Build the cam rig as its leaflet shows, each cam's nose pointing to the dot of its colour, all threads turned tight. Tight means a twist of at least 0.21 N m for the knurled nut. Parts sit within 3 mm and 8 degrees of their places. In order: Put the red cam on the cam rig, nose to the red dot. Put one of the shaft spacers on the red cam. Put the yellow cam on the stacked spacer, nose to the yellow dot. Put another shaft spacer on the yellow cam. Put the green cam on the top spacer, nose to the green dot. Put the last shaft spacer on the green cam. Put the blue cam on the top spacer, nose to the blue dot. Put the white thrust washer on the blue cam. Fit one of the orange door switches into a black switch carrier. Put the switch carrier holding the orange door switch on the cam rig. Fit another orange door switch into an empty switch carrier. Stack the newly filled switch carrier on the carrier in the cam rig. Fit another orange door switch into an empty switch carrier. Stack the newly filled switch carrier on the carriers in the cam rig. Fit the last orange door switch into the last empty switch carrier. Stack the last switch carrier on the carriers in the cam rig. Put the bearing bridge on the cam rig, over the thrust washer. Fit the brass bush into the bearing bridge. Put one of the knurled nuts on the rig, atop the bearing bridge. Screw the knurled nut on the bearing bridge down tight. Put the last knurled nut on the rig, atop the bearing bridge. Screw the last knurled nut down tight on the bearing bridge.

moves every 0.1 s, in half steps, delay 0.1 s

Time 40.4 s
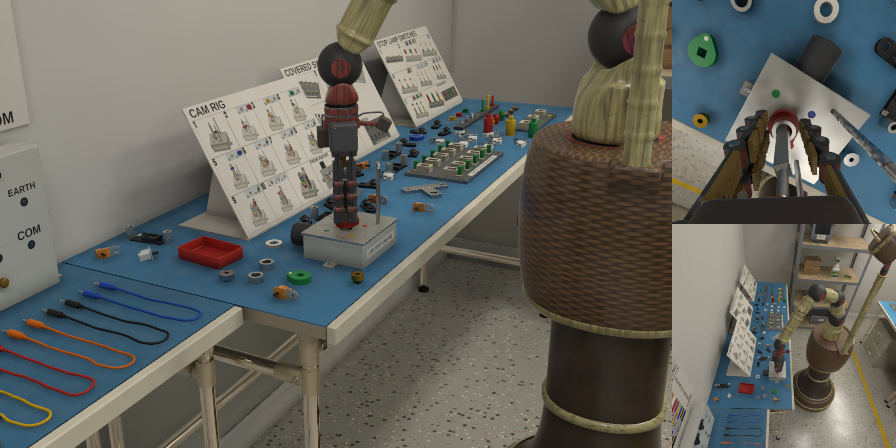C520 R499627609500600500493500600037e560471611

R502422501
R502408501
R502404501
R502414510
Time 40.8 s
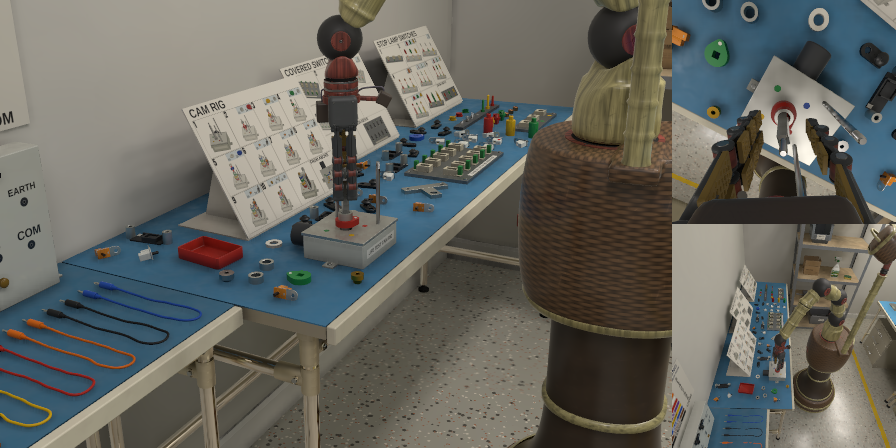C520 R499611609500600500493500600052e570462611

R500426523500502500500
R500452548500508498500
R500472566500510498500
R501488562500510500500
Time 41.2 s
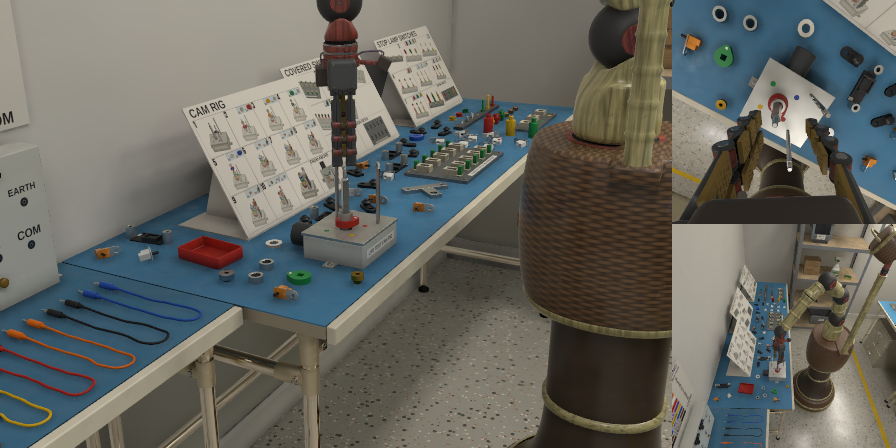C520 R499599616500600500497500600052e575458615

R503494543
R503496520
hold
hold
